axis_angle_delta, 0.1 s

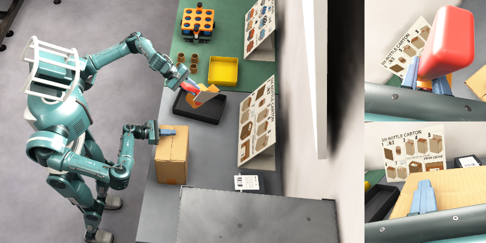R 526 48 1091, 96 22 -19, 22 -97 1, 0. L 621 116 1336, 77 -12 -62, -58 -52 -62, 22. Base. Camera 727 -1040 2703, -8 58 -81, 99 12 -2

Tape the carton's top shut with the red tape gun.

right position: 0.1 0.0 -0.7; rotation: -0.24 0.96 0.17 1.4; gripper: 0.1
left position: -1.2 -3.9 1.7; rotation: -0.76 0.14 0.64 17.2; gripper: 0.0
base: 0.0 0.0 0.0
